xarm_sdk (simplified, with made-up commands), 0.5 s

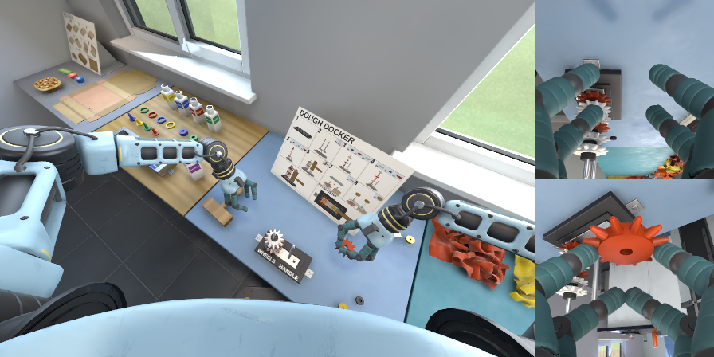R 277 -201 161, -23 52 -82, -91 -41 0, 39, tips 18 -27 131, 19 29 131, -19 7 125, -19 -7 125. L 423 99 121, -21 -36 -91, 86 -50 0, 35, tips 18 25 132, 19 -26 131, -19 -26 131, -19 26 131. Base. Camera 124 3 704, 56 4 -83, 6 -100 0
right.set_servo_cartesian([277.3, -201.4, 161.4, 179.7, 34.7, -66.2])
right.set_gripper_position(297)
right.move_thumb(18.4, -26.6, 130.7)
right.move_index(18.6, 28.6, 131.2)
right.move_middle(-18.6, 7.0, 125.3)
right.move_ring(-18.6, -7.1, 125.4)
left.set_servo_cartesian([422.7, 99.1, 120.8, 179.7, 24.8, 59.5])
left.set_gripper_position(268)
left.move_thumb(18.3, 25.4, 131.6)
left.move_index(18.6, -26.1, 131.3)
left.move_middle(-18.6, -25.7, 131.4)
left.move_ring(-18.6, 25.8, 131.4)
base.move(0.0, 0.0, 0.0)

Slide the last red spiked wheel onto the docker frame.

right.set_servo_cartesian([270.1, -45.8, 213.3, 180.0, 35.3, -36.1])
right.set_gripper_position(183)
right.move_thumb(18.4, -11.3, 126.3)
right.move_index(18.6, 2.5, 123.2)
right.move_middle(-18.6, 5.3, 124.5)
right.move_ring(-18.6, -5.4, 124.7)
left.set_servo_cartesian([423.0, 99.5, 120.6, 179.7, 24.8, 59.5])
left.set_gripper_position(267)
left.move_thumb(18.3, 25.3, 131.7)
left.move_index(18.6, -26.7, 131.4)
left.move_middle(-18.6, -25.8, 131.5)
left.move_ring(-18.6, 25.8, 131.5)
base.move(0.0, 0.1, 0.0)
